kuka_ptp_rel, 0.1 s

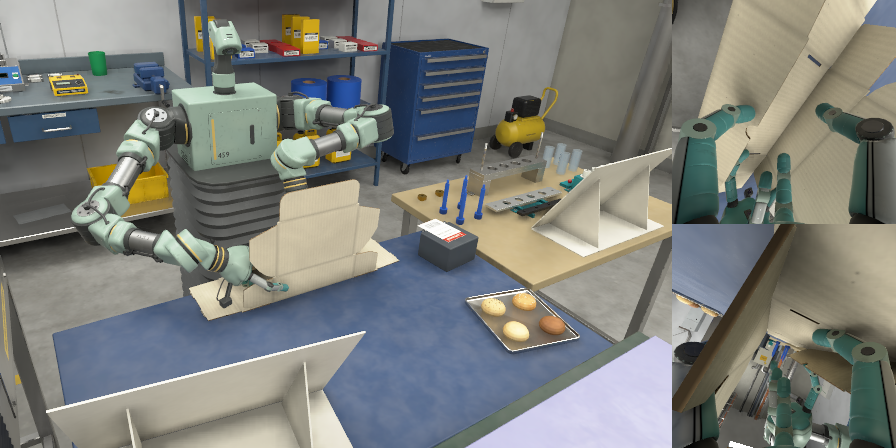R joints 63 41 -65 84 -79 67 11, 561 -87 47, 6 86 -50, -99 9 3, 78, tips 0 -48 147, 39 22 146, -41 24 147. L joints 100 17 -101 112 -142 98 129, 521 26 75, 46 1 -89, 42 88 23, 78, tips 0 48 147, 39 -23 146, -41 -24 147. Torso joints 297. Base. Camera 1528 -531 764, -75 47 -47, 51 86 4

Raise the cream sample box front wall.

R: PTP_REL {A1 0.00, A2 0.03, A3 0.01, A4 0.08, A5 -0.01, A6 -0.03, A7 0.05}
R: GRIP(107.1)
L: PTP_REL {A1 0.93, A2 0.03, A3 0.29, A4 2.63, A5 0.11, A6 1.33, A7 1.02}
L: GRIP(74.2)
